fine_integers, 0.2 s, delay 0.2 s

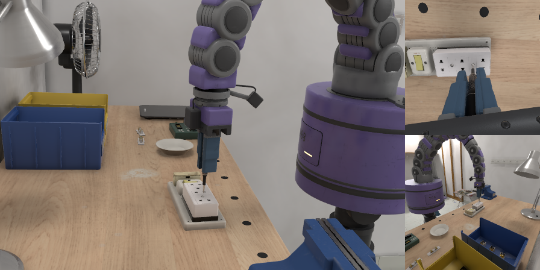R 469 254 122, 0 0 -100, -24 97 0, 14. Base. Camera 617 1092 443, -15 -94 -29, -99 14 6
46885,25353,12222,3863,-31129,49,1356,0,0,0

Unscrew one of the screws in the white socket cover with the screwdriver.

47019,25710,12308,-10677,-29479,-46,416,-7,-16,0
